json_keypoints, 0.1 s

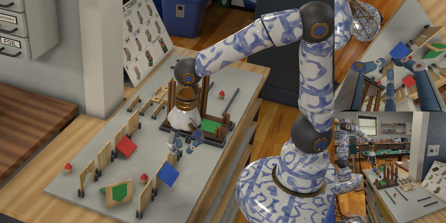R 387 144 167, 1 0 -100, 97 22 1, 23, tips 0 -21 146, 17 9 145, -16 9 146. Base. Camera 36 1105 991, 32 -76 -57, -91 -41 4
{"arm": {"points": [385.6, 144.4, 286.9, 365.6, 139.1, 166.8, 407.5, 148.7, 167.1], "thumb": [0.0, -20.7, 146.1], "index": [16.7, 9.2, 145.4], "middle": [-16.1, 9.5, 145.7]}, "base": [0.0, 0.0, 0.000]}

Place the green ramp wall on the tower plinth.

{"arm": {"points": [418.4, 196.9, 286.7, 397.8, 190.9, 166.4, 442.4, 203.6, 167.1], "thumb": [0.0, -22.2, 146.3], "index": [18.7, 10.3, 146.0], "middle": [-17.9, 10.6, 146.0]}, "base": [0.0, -0.1, 0.000]}
